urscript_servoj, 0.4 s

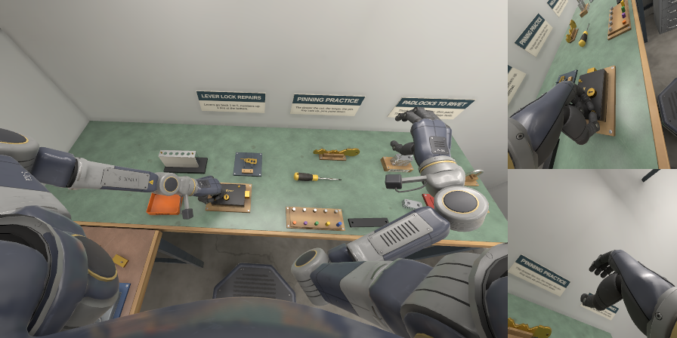R joints -38 17 89 123 50 -66 -53, 479 -358 354, 77 -4 -64, 64 -3 77, 50, tips 15 14 124, 21 79 126, 4 79 125, -12 80 122, -28 82 109. L joints 50 80 -144 93 -63 1 131, 393 170 35, 0 0 -100, -50 86 0, 0, tips 18 -36 106, 19 -55 108, 6 -45 63, -10 -42 56, -22 -42 51. Torso joints 773. Base. Head 3 58. Camera 102 4 739, 53 3 -85, 5 -100 0
servoj([-0.6571, 0.3005, 1.5535, 2.1525, 0.8664, -1.1522, -0.9266]) # right
rq_move(122) # right
set_thumb([0.015, 0.014, 0.124]) # right
set_index([0.021, 0.079, 0.126]) # right
set_middle([0.004, 0.079, 0.125]) # right
set_ring([-0.012, 0.080, 0.122]) # right
set_little([-0.028, 0.082, 0.109]) # right
servoj([0.8771, 1.3895, -2.5199, 1.6200, -1.1025, 0.0163, 2.2831]) # left
rq_move(255) # left
set_thumb([0.018, -0.036, 0.106]) # left
set_index([0.019, -0.055, 0.108]) # left
set_middle([0.006, -0.045, 0.063]) # left
set_ring([-0.010, -0.042, 0.056]) # left
set_little([-0.022, -0.042, 0.051]) # left
set_torso([0.773])
set_base([0.000, 0.000, 0.0000])
set_head([0.0545, 1.0121])

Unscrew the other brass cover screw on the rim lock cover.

servoj([-0.6569, 0.3071, 1.5558, 2.1539, 0.8634, -1.1578, -0.9295]) # right
set_index([0.021, 0.080, 0.126]) # right
set_little([-0.027, 0.082, 0.109]) # right
servoj([0.8613, 1.4012, -2.5565, 1.6577, -0.4417, -0.1122, 1.7404]) # left
rq_move(254) # left
set_thumb([0.018, -0.039, 0.105]) # left
set_index([0.020, -0.049, 0.104]) # left
set_middle([0.006, -0.044, 0.063]) # left
set_ring([-0.010, -0.043, 0.056]) # left
set_little([-0.021, -0.041, 0.051]) # left
